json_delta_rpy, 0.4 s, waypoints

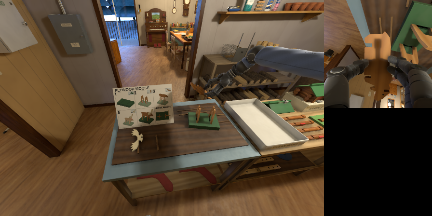R 934 -210 217, 6 62 -78, -98 -11 -16, 50, tips 0 -36 177, 15 35 178, -15 37 178. Base. Head 9 41. Camera 141 6 699, 74 12 -66, 16 -99 -1

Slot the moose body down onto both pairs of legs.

{"arm": {"position": {"x": -34.4, "y": -1.0, "z": 33.7}, "rotation": {"roll": 18.7, "pitch": 7.5, "yaw": -20.3}, "grip": 0.23, "thumb": {"thumb_x": 0.0, "thumb_y": 26.8, "thumb_z": -8.9}, "index": {"index_x": 0.0, "index_y": -21.0, "index_z": -6.0}, "middle": {"middle_x": 0.0, "middle_y": -21.0, "middle_z": -6.0}}, "base": {"forward": 0.0, "left": -0.1, "turn_left": 0.0}, "head": {"pan": -0.1, "tilt": 0.0}}
